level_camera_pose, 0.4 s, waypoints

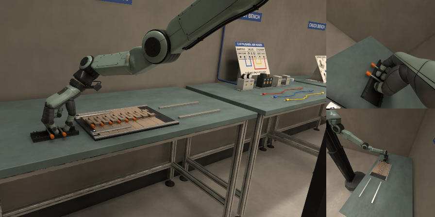R -363 376 876, -3 100 -2, -81 -3 -59, 19, tips 20 37 148, 31 75 150, 9 75 149, -13 48 79. Camera 403, 2 30 95, 100 -7 0
R409594469497600498419497441019t500500500i500500500m500500500r500500500

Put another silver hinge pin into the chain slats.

R409594469497600498419497441010t499504500i500495500m500496500
